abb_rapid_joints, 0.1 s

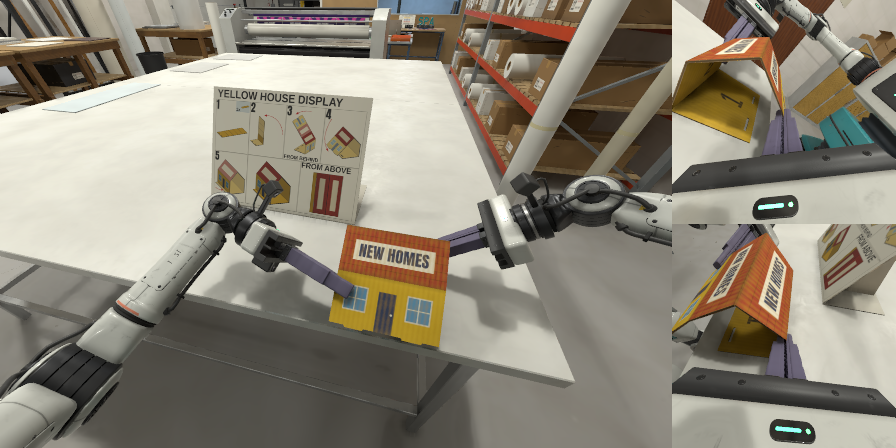R joints 90 66 -102 99 -46 47 -66, 500 -182 978, 19 74 -64, 97 -24 1, 2. L joints 41 20 -34 81 -65 94 -22, 394 -15 1012, -48 -85 -22, -63 16 76, 2. Torso joints 386. Base. Head 0 41. Camera 154 0 1363, 75 0 -66, 0 -100 0
T_ROB_R: MoveAbsJ [90.2,65.9,-102.3,98.6,-46.2,47.0,-66.3], vmax, fine, tool0;
T_ROB_R: g_MoveTo 2.0;
T_ROB_L: MoveAbsJ [41.2,19.8,-34.0,80.8,-65.0,94.0,-22.4], vmax, fine, tool0;
T_ROB_L: g_MoveTo 1.7;
Set_torso [385.8];
Set_base [0.0,0.0,0.0];
Set_head [-0.1,41.4];

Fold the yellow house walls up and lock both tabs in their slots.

T_ROB_R: MoveAbsJ [89.9,65.7,-102.3,98.5,-46.1,47.1,-66.5], vmax, fine, tool0;
T_ROB_R: g_MoveTo 0.3;
T_ROB_L: MoveAbsJ [40.6,19.8,-33.4,81.5,-68.1,92.2,-31.0], vmax, fine, tool0;
T_ROB_L: g_MoveTo 0.0;
Set_base [-0.1,0.0,0.0];
